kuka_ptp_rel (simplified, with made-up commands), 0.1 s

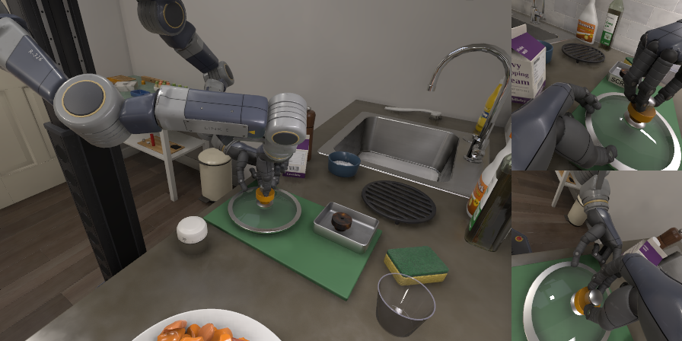R joints -12 69 -52 26 85 -90 -98, 515 87 86, 0 0 -100, -63 78 0, 21, tips 15 29 125, 24 64 126, 6 66 125, -10 40 66, -21 39 60. L joints 85 43 -139 106 -43 -48 152, 460 141 37, 57 -55 -61, -74 -67 -9, 60, tips 19 -11 125, 24 -85 126, 9 -86 124, -9 -40 65, -21 -39 59. Torso joints 711. Base. Camera 806 -384 461, -48 71 -52, 82 57 2

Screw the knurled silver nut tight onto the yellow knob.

R: PTP_REL {A1 1.23, A2 -0.97, A3 0.08, A4 2.57, A5 -0.38, A6 1.07, A7 2.89}
R: GRIP(3.9)
R: SET_thumb({thumb_x 1.0, thumb_y 5.3, thumb_z -2.3})
R: SET_index({index_x 0.0, index_y -2.7, index_z -1.0})
R: SET_middle({middle_x 0.0, middle_y -3.1, middle_z -1.8})
R: SET_ring({ring_x 0.0, ring_y 0.0, ring_z -2.0})
R: SET_little({little_x 0.0, little_y 0.0, little_z -2.0})
L: GRIP(61.7)
